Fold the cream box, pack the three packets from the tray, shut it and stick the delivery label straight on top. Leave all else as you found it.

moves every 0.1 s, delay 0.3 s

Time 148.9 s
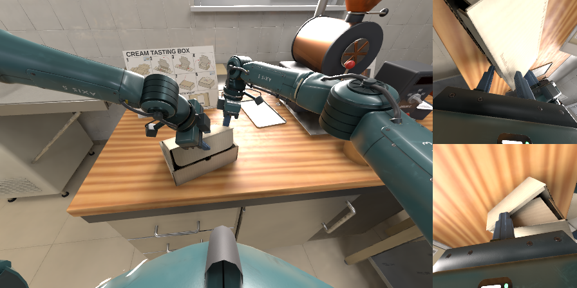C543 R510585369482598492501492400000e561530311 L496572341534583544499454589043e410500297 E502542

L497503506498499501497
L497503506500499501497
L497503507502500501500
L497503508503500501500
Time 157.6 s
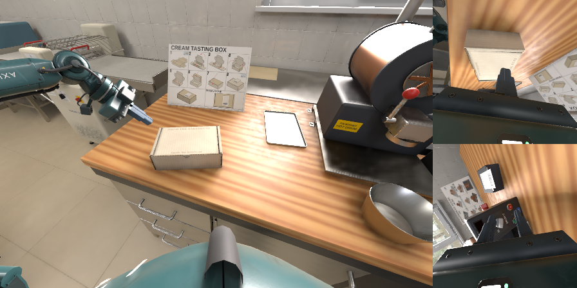C543 R685557271545564562463577448040e618561189 L449568358554581523496476597000e383519280 E502542

hold
hold
hold
R519508509501500499500
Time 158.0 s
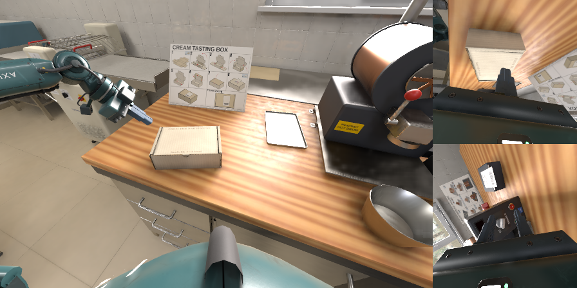C543 R685557271545564562463577448040e618561189 L449568358554581523496476597000e383519280 E502542

R538515518502500498500
R547519522503500498500e518496525
R547519521503500498500e518496528
R546518521503500498500e518494530
R545518521503500498500e517492532
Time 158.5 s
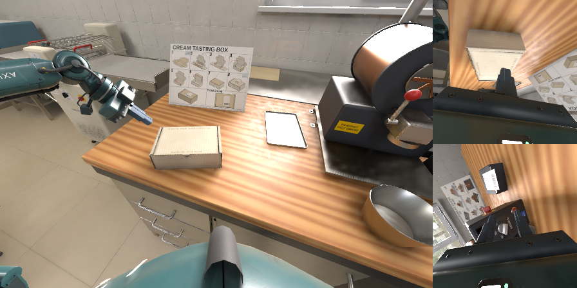C543 R691559273546563563463577448040e621560193 L449568358554581523496476597000e384519280 E502542

R539521519504501497500e513495528
R531523516505501496500e508500523
R519525511505501496500
R510523508505500496500
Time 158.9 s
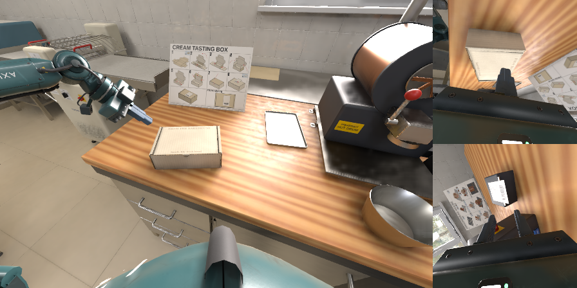C543 R710567283546560566465580452040e629557205 L449568358554581523496476597000e383518280 E502542

R504515503503500497500
R501505501
hold
R500500500
